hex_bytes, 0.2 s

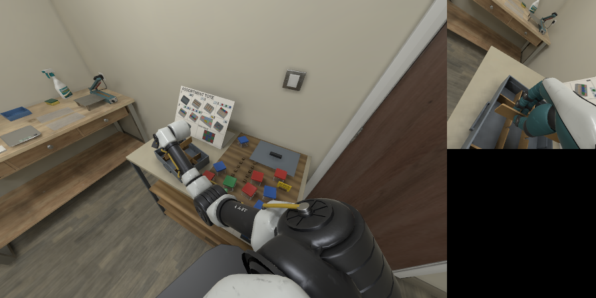R -268 547 549, -5 100 5, -73 -7 68, 0, tips 14 39 124, 24 52 125, 6 54 125, -10 42 56, -22 42 51. Base. Head -40 43. Camera 661, 1 69 72, 100 -1 0

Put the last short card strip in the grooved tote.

8038018267F1797887FFF800800800800800800800800800800800800800800800800800800800800
